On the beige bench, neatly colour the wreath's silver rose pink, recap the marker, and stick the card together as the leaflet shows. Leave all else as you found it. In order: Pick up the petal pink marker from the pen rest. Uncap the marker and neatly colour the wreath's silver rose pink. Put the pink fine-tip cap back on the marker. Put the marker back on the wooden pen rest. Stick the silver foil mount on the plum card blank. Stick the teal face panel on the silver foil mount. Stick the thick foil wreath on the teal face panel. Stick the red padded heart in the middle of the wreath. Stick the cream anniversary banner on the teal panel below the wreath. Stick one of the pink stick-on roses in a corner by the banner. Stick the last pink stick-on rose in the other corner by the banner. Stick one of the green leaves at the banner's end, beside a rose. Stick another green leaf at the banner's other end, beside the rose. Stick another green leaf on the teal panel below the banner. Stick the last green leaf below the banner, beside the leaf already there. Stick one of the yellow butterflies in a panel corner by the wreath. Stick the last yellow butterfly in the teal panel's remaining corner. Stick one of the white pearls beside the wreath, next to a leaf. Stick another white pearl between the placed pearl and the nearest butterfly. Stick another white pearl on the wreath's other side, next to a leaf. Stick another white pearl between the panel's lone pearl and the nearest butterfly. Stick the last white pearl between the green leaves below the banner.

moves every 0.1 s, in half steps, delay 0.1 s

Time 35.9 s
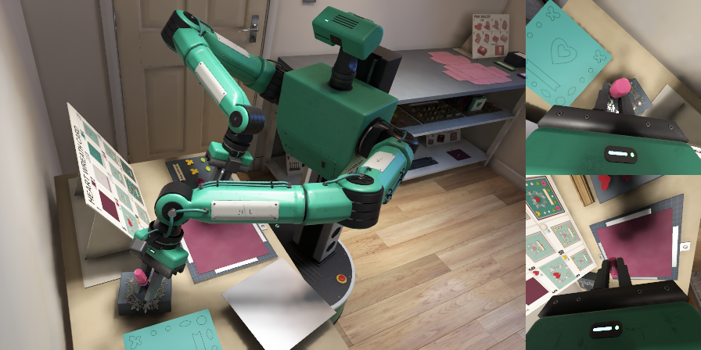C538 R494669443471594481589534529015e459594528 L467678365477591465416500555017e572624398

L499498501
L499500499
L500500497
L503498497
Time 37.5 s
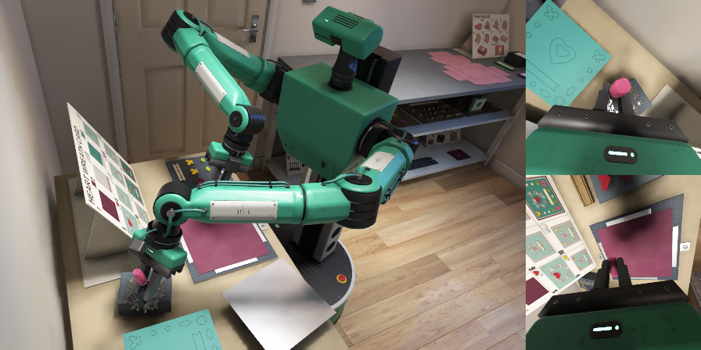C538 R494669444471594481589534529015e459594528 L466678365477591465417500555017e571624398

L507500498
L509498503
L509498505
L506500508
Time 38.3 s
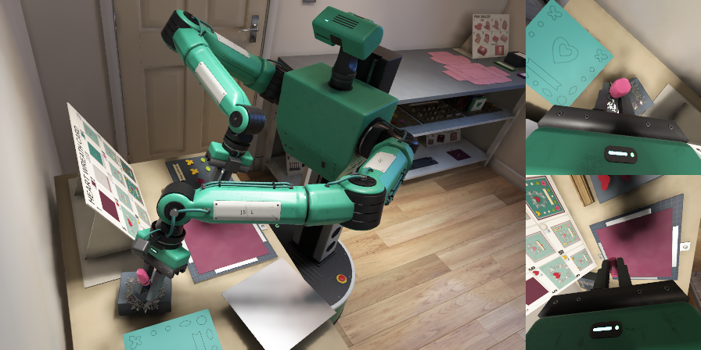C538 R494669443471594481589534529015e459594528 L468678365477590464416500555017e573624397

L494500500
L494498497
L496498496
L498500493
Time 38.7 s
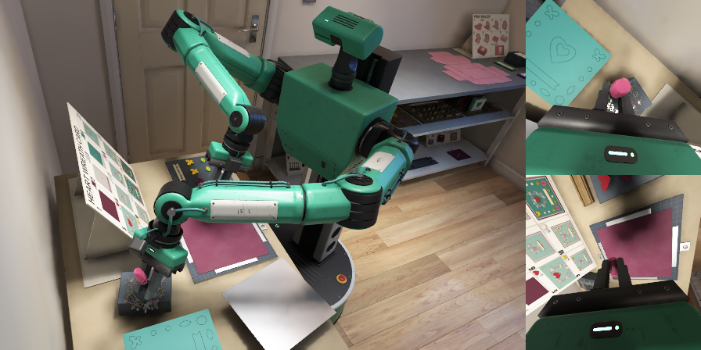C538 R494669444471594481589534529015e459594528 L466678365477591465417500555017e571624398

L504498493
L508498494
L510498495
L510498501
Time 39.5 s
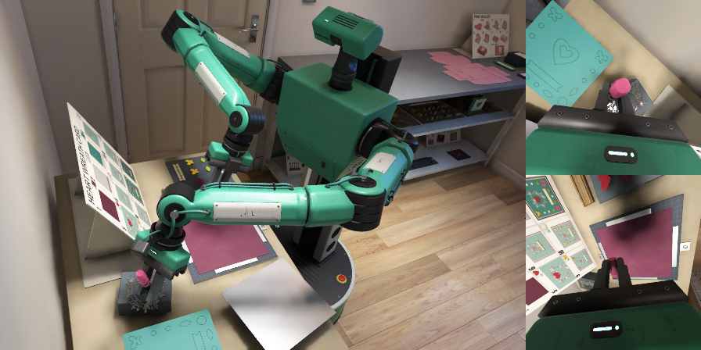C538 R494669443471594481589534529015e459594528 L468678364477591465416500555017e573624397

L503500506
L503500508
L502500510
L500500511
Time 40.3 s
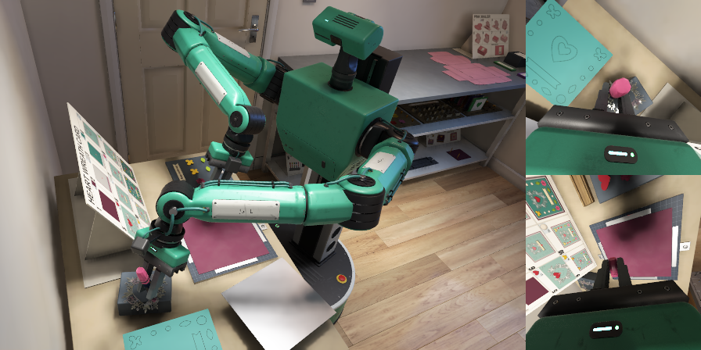C538 R494669443471594481589534529015e459594528 L467678366477591465416501555017e573624397

L494498497
L496500496
L497500494
L500498492
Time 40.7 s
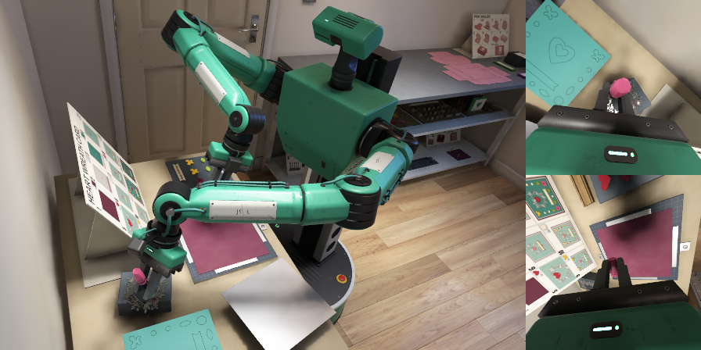C538 R494669444471594481589534529015e459594528 L466678365477591465417500555017e571625398

L503498491
L507500493
L510500495e503496500
L511498500
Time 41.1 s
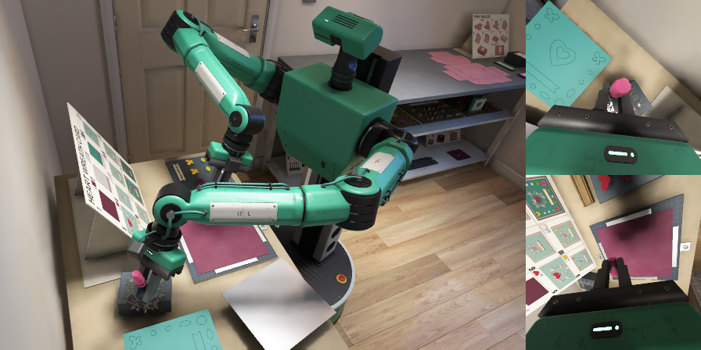C538 R494670444471594481590534529015e459594528 L466678364477591465416500555017e571625398

L511498503
L510500507
L509500508
L506500511
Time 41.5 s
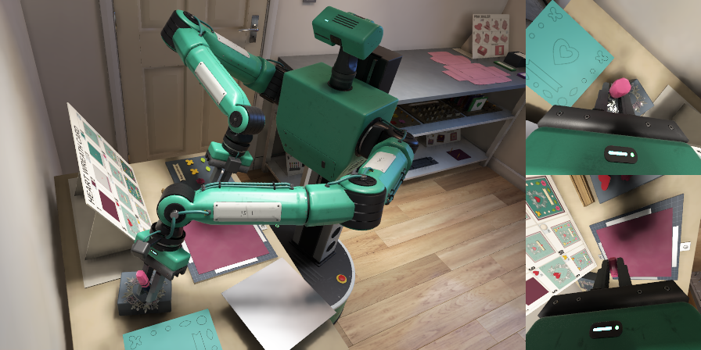C538 R494670443471594481589534529015e459594528 L468678364476590464416500555017e573624397

L502500513
L497498511
L495498511
L492500509
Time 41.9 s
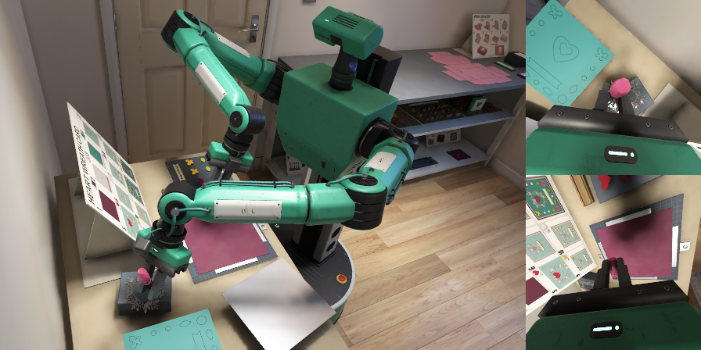C538 R494669443471594481589534529015e459594528 L468678365477591464416501555017e574623397

L492500503
L490498499
L493498496
L496500493
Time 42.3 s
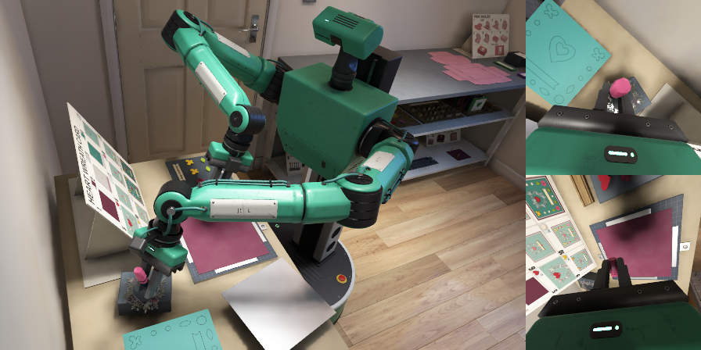C538 R494669444471594481589534529015e459594528 L466678366477591465416500555017e571624398

L497498492
L500498492
L504500490
L508498491
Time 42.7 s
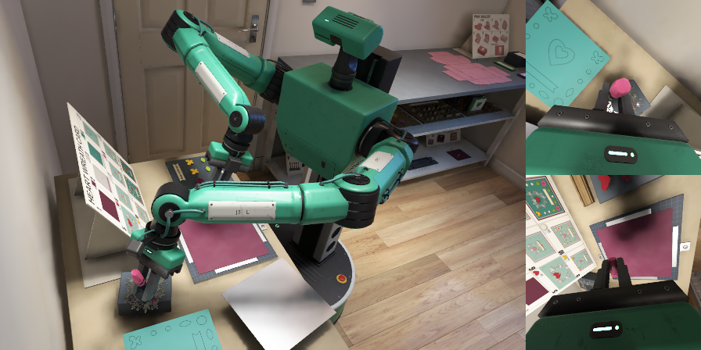C538 R494669444471594481589534529015e459594528 L466678364477591465416500555017e570625398

L511498494
L511498500
L511500505
L512500508
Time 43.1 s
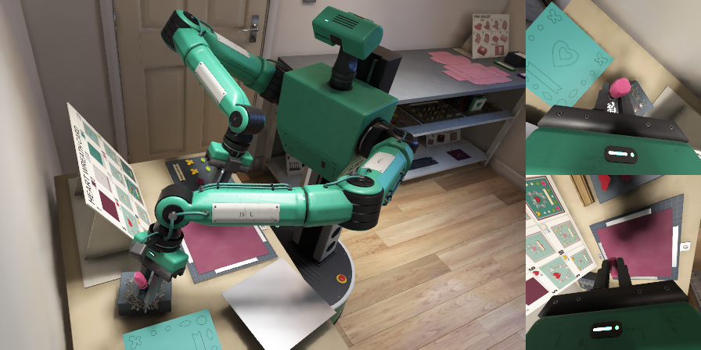C538 R494670443471594481590534529015e459594528 L467678363477591465416500555017e572625397

L509498511
L506498514
L500500514
L496500513
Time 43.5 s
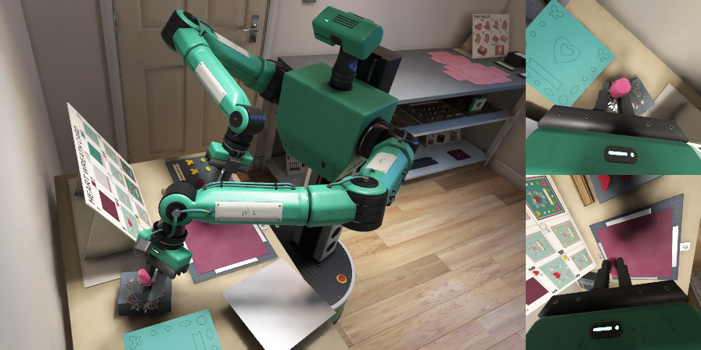C538 R494669443471594481589534529015e459594528 L469678365477590464416500555017e574624396

L493500513
L492498509
L490498502
L491500497
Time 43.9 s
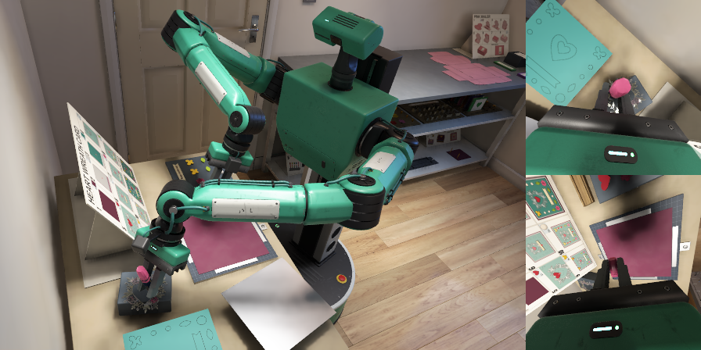C538 R494669443471594481589534529015e459594528 L467678366477591465416501555017e573624397

L494500497
L499498499
hold
hold
L499498499
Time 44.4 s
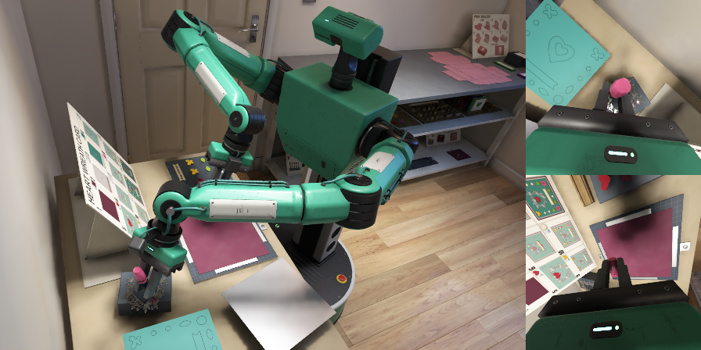C538 R494669444471594481589534529015e459594528 L466678366477591465416500555017e571625398

L497498494
L497500492
L498498490
L503498489
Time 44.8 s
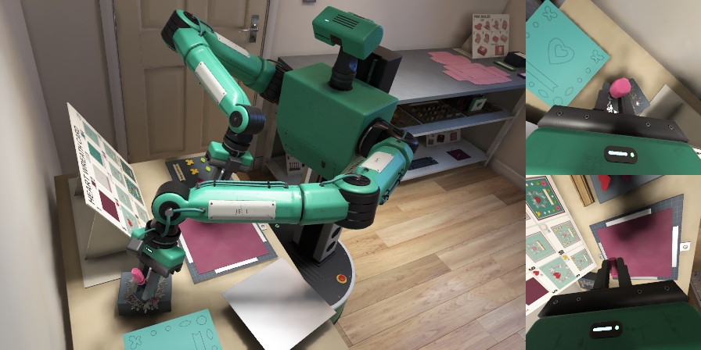C538 R494669444471594481589534529015e459594528 L465678365477591465416500555017e570625398

L507500490
L511498494
L514498500e506496497
L514500502e507494498
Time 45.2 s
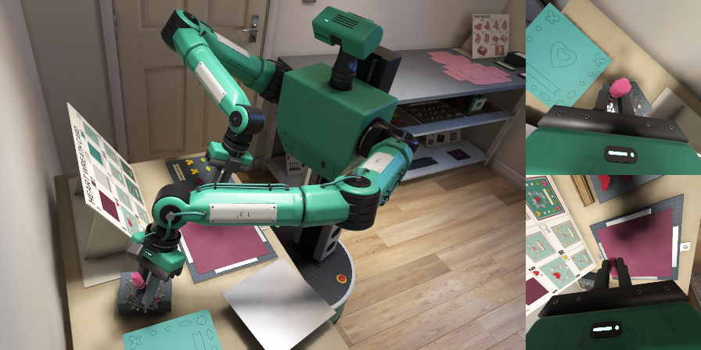C538 R494669444471594481590534529015e459594528 L466678363477591465416500555017e571625398

L513500507
L510498510
L507498513
L503500514
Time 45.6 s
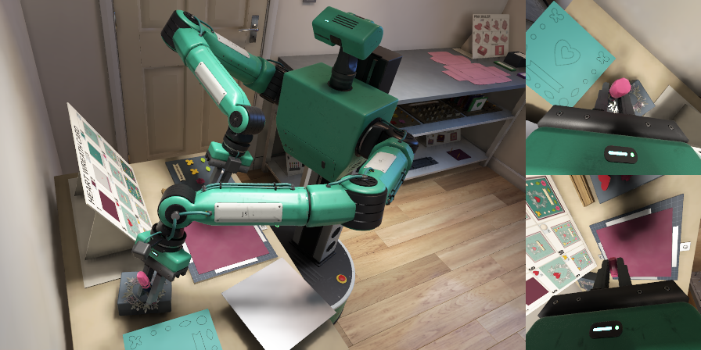C538 R494669443471594481589534529015e459594528 L469678363477590464416500555017e574624397

L500500514
L498498514
L495498514
L492498512
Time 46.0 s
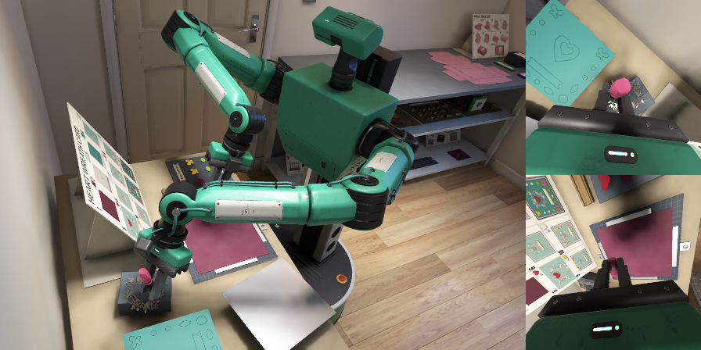C538 R494669443471594481589534529015e459594528 L469678365477591464416501555017e574623397

L490500507
L490500499
L491498495
L493498493
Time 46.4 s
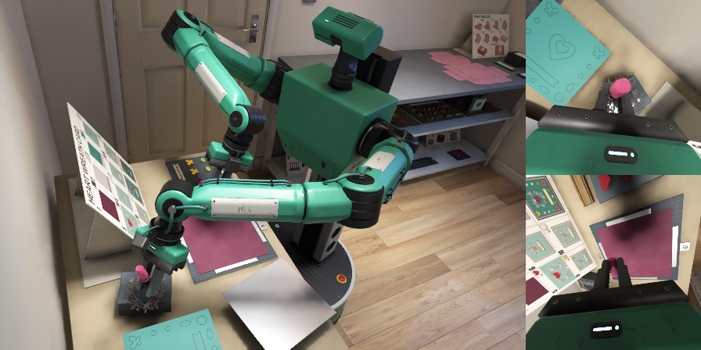C538 R494669444471594481589534529015e459594528 L467678367477591465416500555017e572624398

L496498493
L497498492
L497498489
L501498490
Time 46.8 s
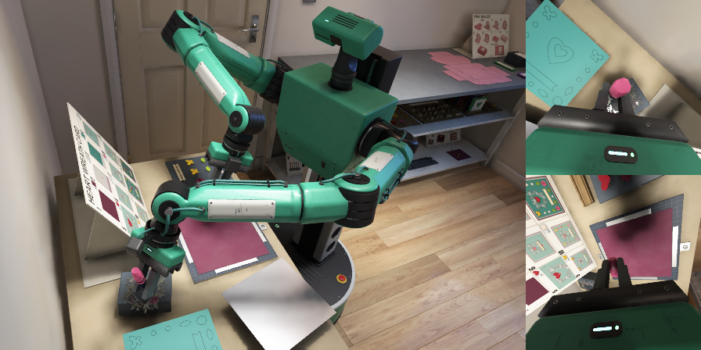C538 R494669444471594481589534529015e459594528 L465678365477591465416500555017e570625399

L505498491
L508498491
L511500494
L513500498
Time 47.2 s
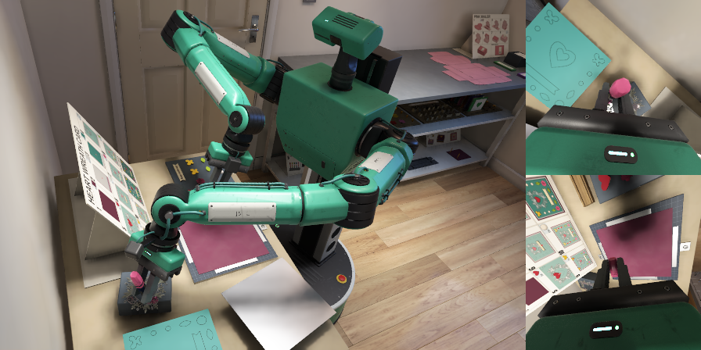C538 R494669444471594481589534529015e459594528 L466678363477591465416500555017e571625398

L514498502
L513498507
L512500508
L509500511
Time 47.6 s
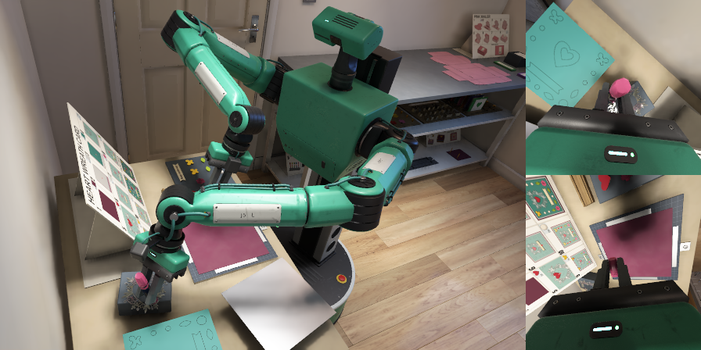C538 R494669443471594481589534529015e459594528 L468678363477591464416500555017e573625397

L507498513
L503498514
L499500513
L495500514
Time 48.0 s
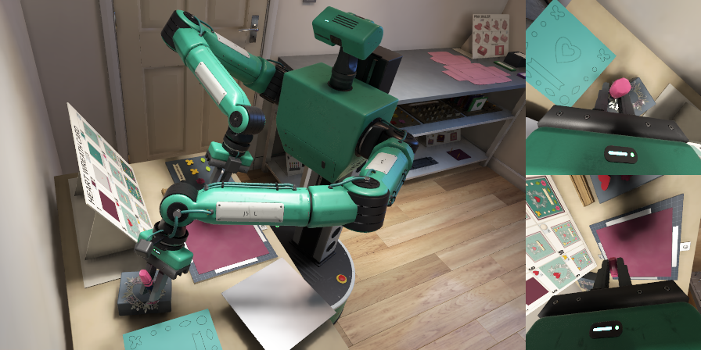C538 R494669443471594481589534529015e459594528 L469678364477591464416500555017e575624396

L495498514
L492498512
L489498506e482502510
L490500499e482502510
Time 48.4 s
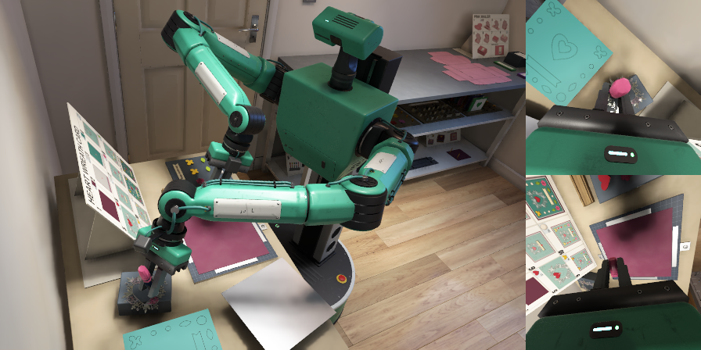C538 R494669443471594481589534529015e459594528 L468678367477591465417500555017e573624397

L491500495
L496498493
L494498492
L495500490
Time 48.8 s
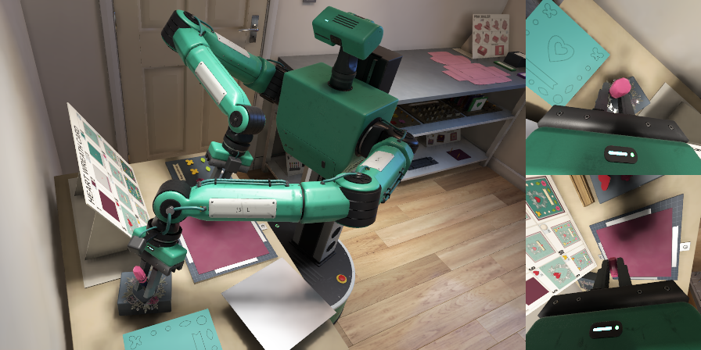C538 R494669444471594481589534529015e459594528 L466678366477591465416500555017e571624398

L497498492
L500498492
L503498491
L504498493
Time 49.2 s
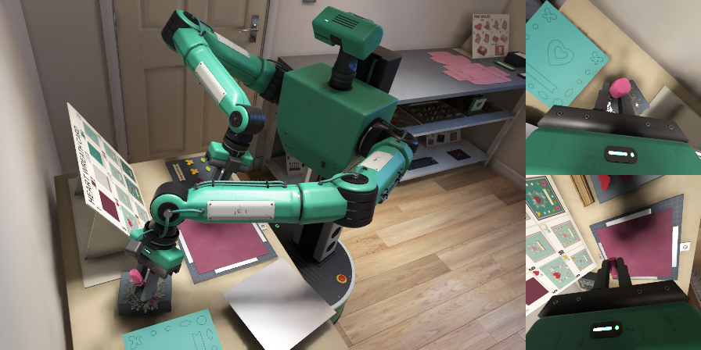C538 R494669444471594481589534529015e459594528 L465678364477591465416500555017e570625399

hold
hold
hold
L503482503
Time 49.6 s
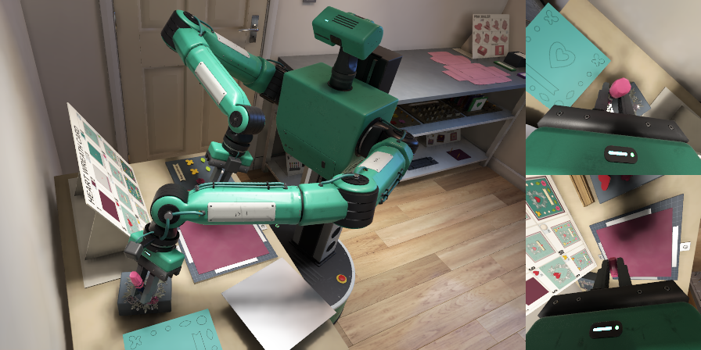C538 R494669444471594481589534529015e459594528 L465678363477591465416500555017e570625399

L507464507501500501500
L515452519510498510500
L526454536520496519500
L543474557535494527500e582502457
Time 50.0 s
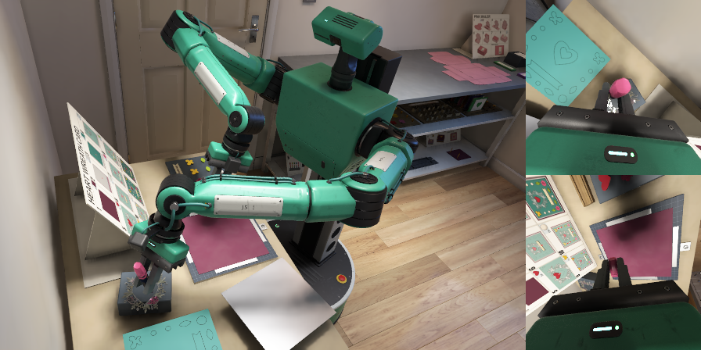C538 R494669444471594480590534529015e459594528 L467671366473591469416493554017e573622397

L554494574548492534500e605524448
L560500582555492535500e613540450
L562500586559492534500
L563498587560494530500
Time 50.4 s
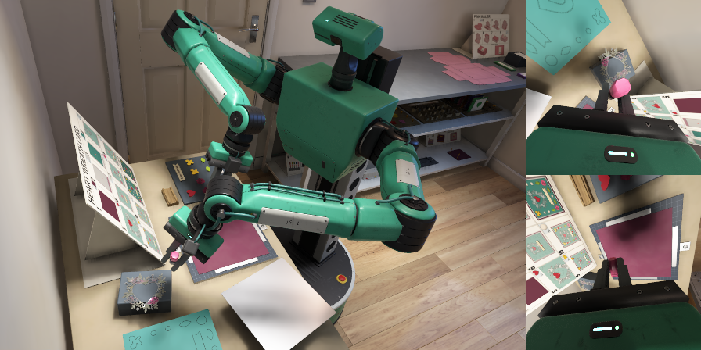C538 R494670443471594481589534529015e459594528 L479669381451587498420456539017e596625387

L563496587560496527500
L563496585562496525500e596562486
L563494585564498522500
L560492585564502519500
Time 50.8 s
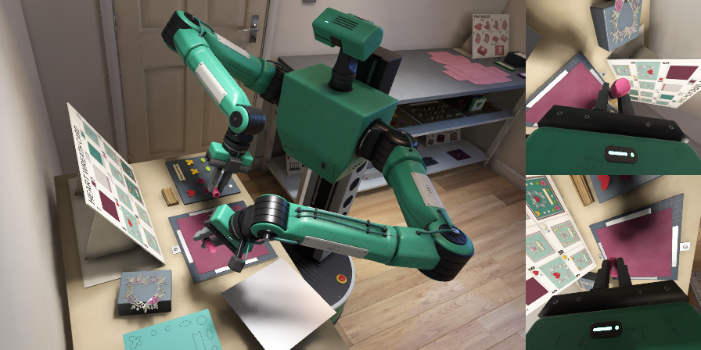C538 R494670443471594481590534529015e459595528 L493668399434569531430429509017e619638381

L552494582558504517500
L526498574538502509500
L503500564
L495500540
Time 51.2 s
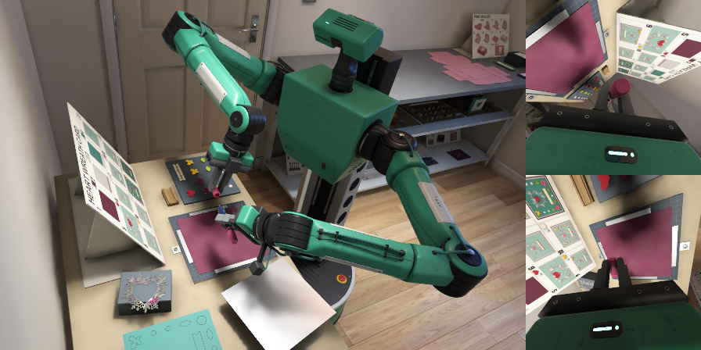C538 R494669443471594481589534529015e459595528 L501667415429548552437424484017e632651382

L499500516
L502500504
hold
Re497496494 L499498504
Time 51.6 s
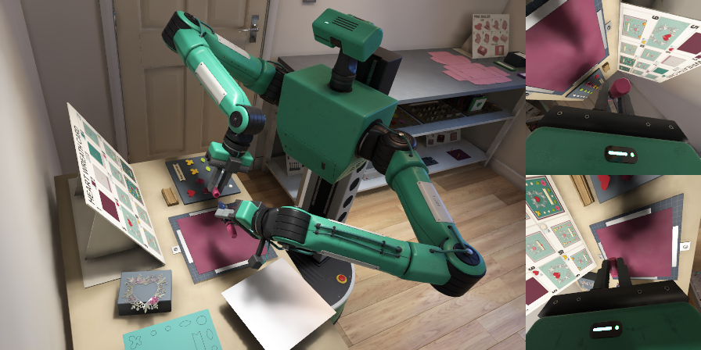C538 R494669443471594481589534529015e459595528 L501668418429548552437424484017e632651382

L493500516
L491502527
L490504531
L488500530
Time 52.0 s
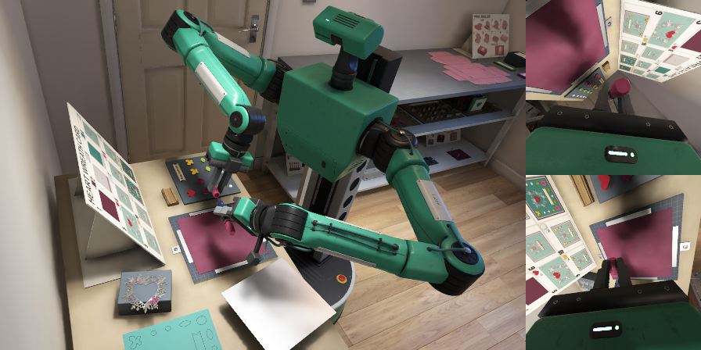C538 R494670443471594481589534529015e459594528 L499668422429548552437424484017e630650382

L492500529
L494500527
L494498524501500501500
L495500520
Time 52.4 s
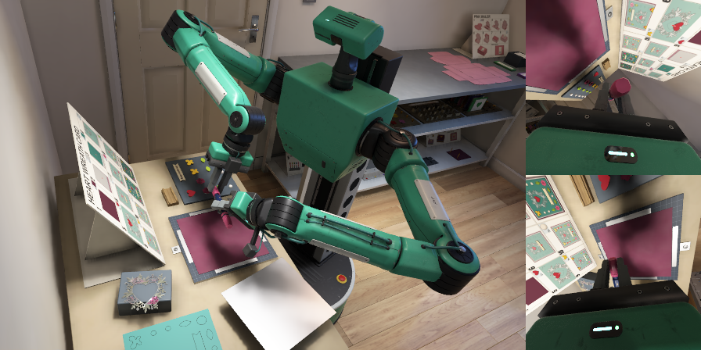C538 R494669443471594481589534529015e459594528 L497669427429547552437424484017e627649381

L495500517
L495500517
L496498516
hold
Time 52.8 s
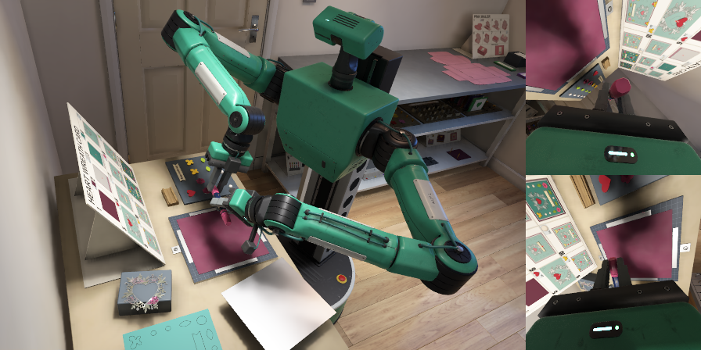C538 R494670444470594482589534529015e459594528 L496669429429547552438424484017e626649381

L500498506
L501498499
L503498494
L503498494
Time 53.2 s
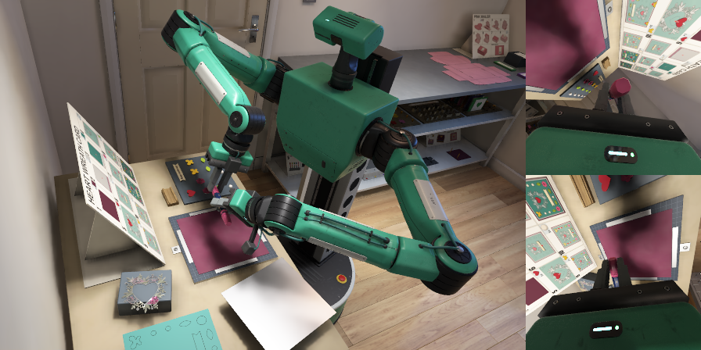C538 R494670444471594481589534529015e459594528 L497669429429547553438424484017e626649381

hold
L501498499
hold
hold
L500498503
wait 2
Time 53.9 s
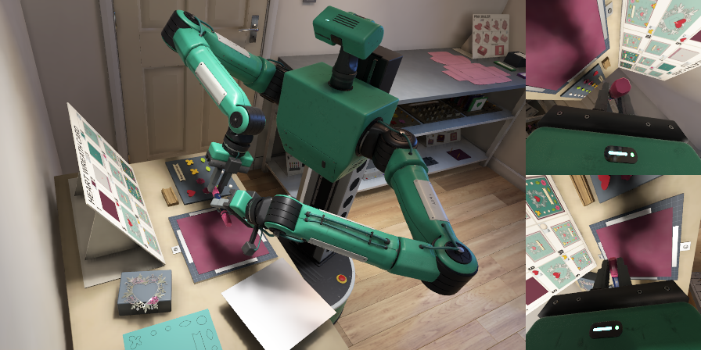C538 R494670443471594481589534529015e459594528 L497669428429547553437424484017e627650381

hold
L501498501500500500521
hold
L500498503
hold
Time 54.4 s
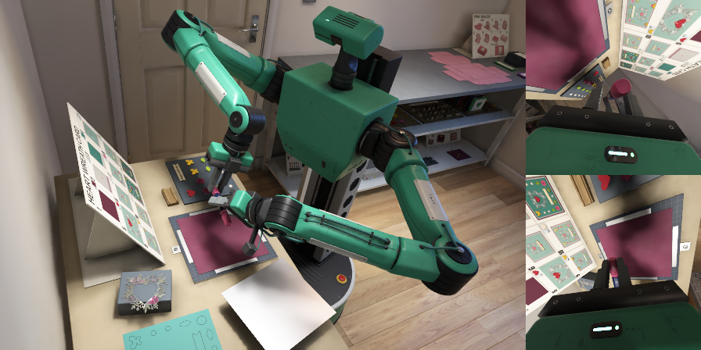C538 R494670443471594481589534529015e459594528 L497669428429547553437424484038e627650381

hold
hold
L509492505
L530474509
L550454503
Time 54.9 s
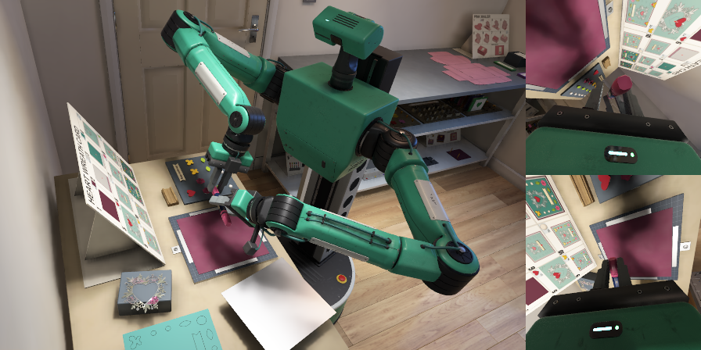C538 R494670443471594481589534529015e459594528 L498668429429547553437424484038e627649381

L567440481
L568436454
L546436425e544484506
R497500503499506499500 L520442415
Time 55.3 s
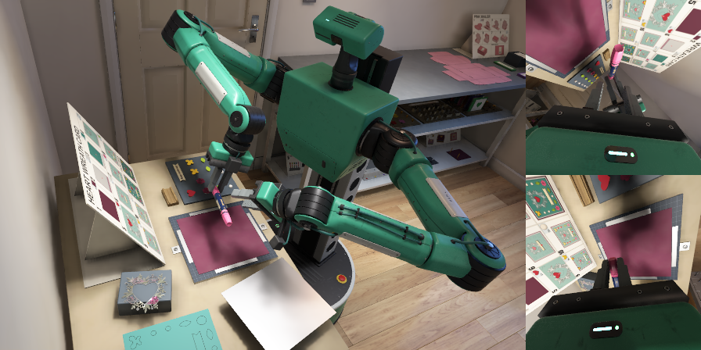C538 R494669443471594481589534529015e459594528 L512655422429547552438423484038e641646383

R490502505496518493500 L507454429
R487506507491534489500 L502470455
R485510510488548486500 L501484482
R482510510488556483500e490506507
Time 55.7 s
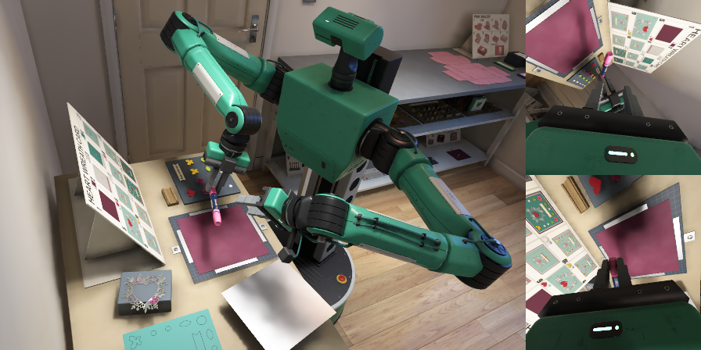C538 R492671444473594482595529510015e458596529 L514647408429547553437424484038e643644383

R480510509488558483500 L500498503
R480512509488560483500
R480512509488560483500
R480510509490562485500
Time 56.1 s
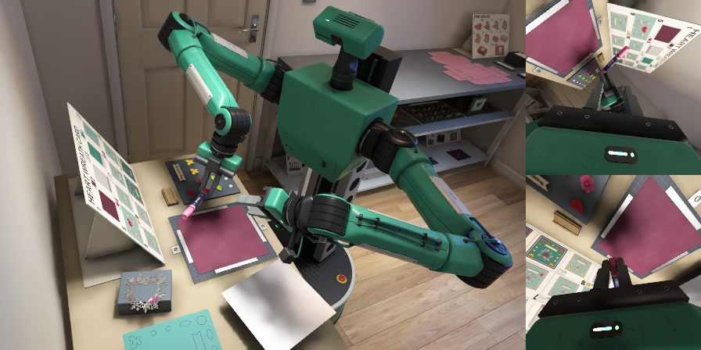C538 R488674446477596485592516464015e456597531 L514646407429547553438424484038e643643383

R480510509490560485500e493506507
R480512509491560486500e493504510
R480510509493562485500e492508509
R479510510493562485500e492510509
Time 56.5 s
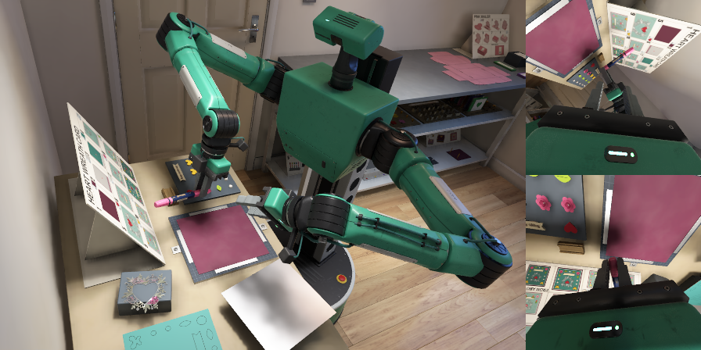C538 R484676447482598488566503425015e454598533 L514646407429547553438424484038e643643383

R479512510493562487500e493508507
R482512510494562489500e493508504
R480510509495562487500e493506504
R480510509495562487500
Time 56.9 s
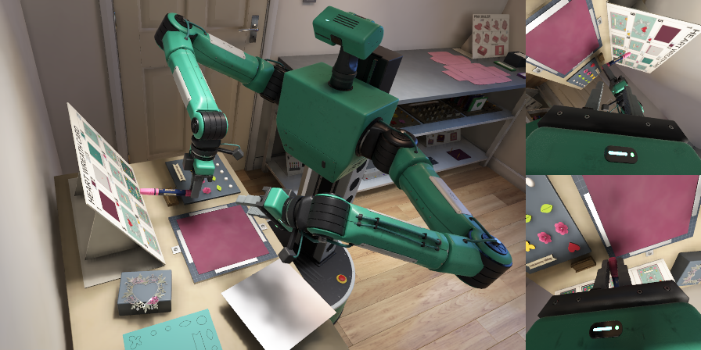C538 R479679449487599491524495403015e452600536 L514646407429547553438424484038e643643383

R480512509497562489500
R480512509498562490500
R480510509498564490500
R482510510498562490500e499502504
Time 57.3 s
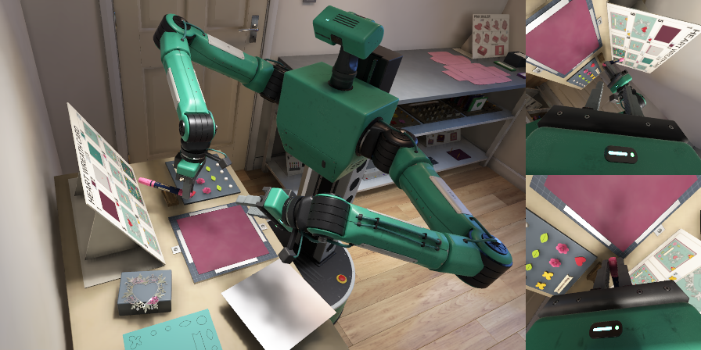C538 R475682450492600495475493403015e451601537 L514646407429547553438424484038e643643383

R481510512498562490500e500500503
R480510509500562492500e499502501
R482512508501562493500
R483516509503560494500
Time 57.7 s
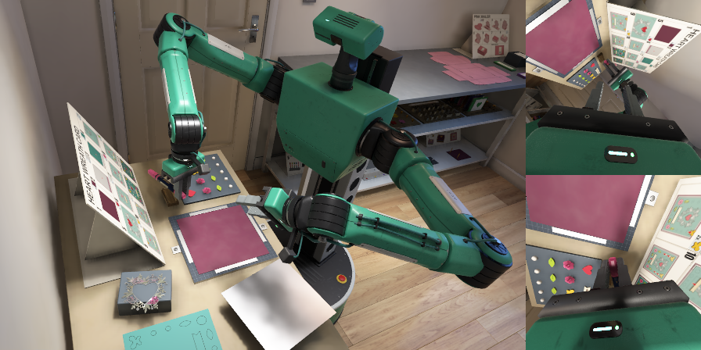C538 R471685452497600498433496426015e450601538 L514646408429547553438424484038e643643383

R485520507503552494500
R490530507501536496500
R494546506499518499500
R497550503e495522485
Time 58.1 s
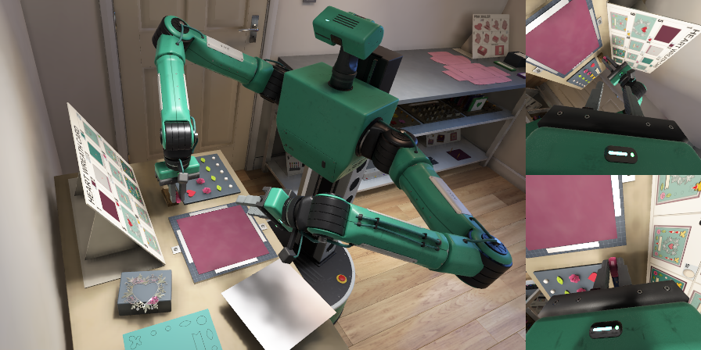C538 R468691453500600500412500453015e450603538 L514646407429547553438424484038e643643383

R497542503500500500500e498518484
R500526503
R501510501
hold
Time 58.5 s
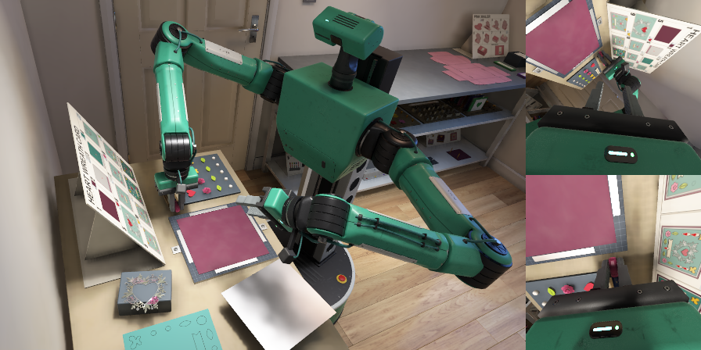C538 R467699453500600500412500453015e449606536 L514646407429547553438424484038e643643383

R500500503
hold
R500500503500500500517
hold
hold
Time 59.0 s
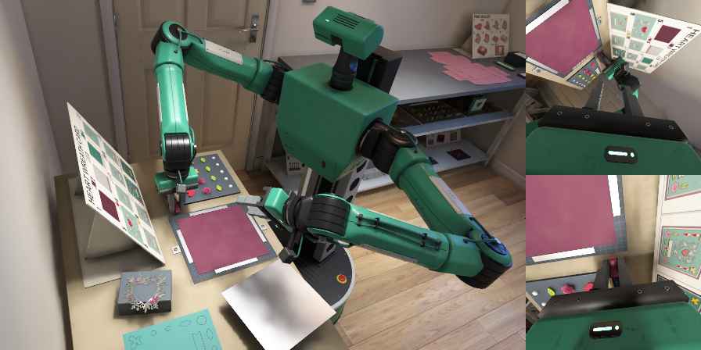C538 R467699453500600500412500453028e449606536 L514646407429547553438424484038e643643383

hold
hold
hold
R500488503
R500462503
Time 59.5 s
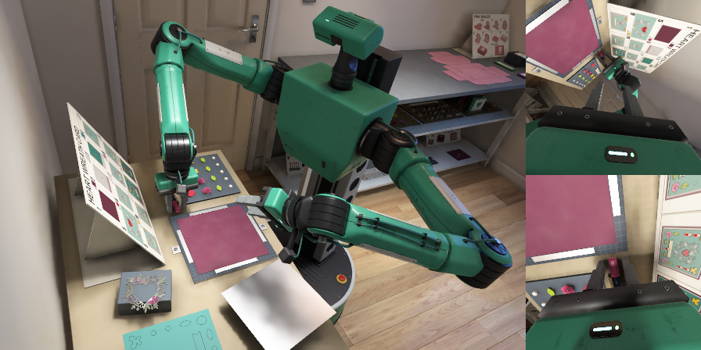C538 R467699453500600500412500453032e449606536 L514646407429547553438424484038e643643383

R500440503
R500434503
R503448503
R500472503
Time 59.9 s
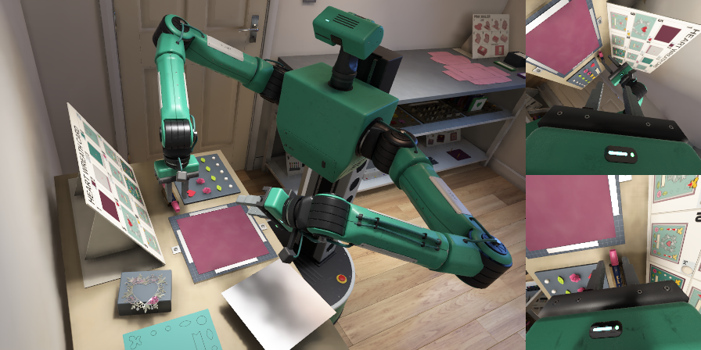C538 R467687453500600500412500453032e450602539 L514646408429547553438424484038e643643383

hold
L500498503
hold
R501496501 L502496504
R501490501e503490494 L500488503e496492499
